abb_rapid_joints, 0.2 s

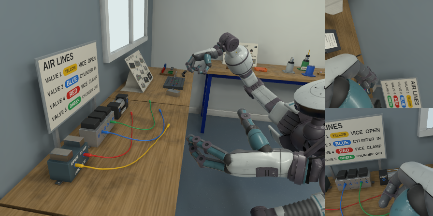R joints 151 95 -63 119 -83 84 -109, 553 -470 332, 32 52 -79, 86 -52 1, 8, tips 24 38 133, 26 78 135, 9 55 93. L joints 87 54 1 132 -103 69 -45, 640 222 392, 34 -93 16, -87 -24 43, 119, tips 21 14 152, 30 -130 154, 6 -130 154. Torso joints 227. Base. Camera 818 688 657, -8 -91 -41, -100 6 5
T_ROB_R: MoveAbsJ [150.8,95.3,-63.3,119.0,-83.3,84.4,-109.1], vmax, fine, tool0;
T_ROB_R: g_MoveTo 8.1;
T_ROB_R: Set_thumb [24.1,37.9,133.0];
T_ROB_R: Set_index [26.2,78.4,134.9];
T_ROB_R: Set_middle [8.7,54.5,92.7];
T_ROB_L: MoveAbsJ [87.3,54.5,1.5,131.5,-102.6,68.8,-44.7], vmax, fine, tool0;
T_ROB_L: g_MoveTo 119.0;
T_ROB_L: Set_thumb [21.4,13.5,151.9];
T_ROB_L: Set_index [29.9,-129.6,153.6];
T_ROB_L: Set_middle [5.8,-130.1,154.5];
Set_torso [226.9];
Set_base [0.0,0.0,0.0];

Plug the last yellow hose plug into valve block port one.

T_ROB_R: MoveAbsJ [150.8,95.4,-63.3,118.9,-83.2,84.3,-109.3], vmax, fine, tool0;
T_ROB_R: Set_thumb [24.0,37.8,133.0];
T_ROB_R: Set_index [25.9,78.4,134.8];
T_ROB_R: Set_middle [8.0,54.7,92.9];
T_ROB_L: MoveAbsJ [87.4,54.4,1.2,131.5,-102.7,68.8,-44.6], vmax, fine, tool0;
Set_base [5.8,-16.9,-1.5];
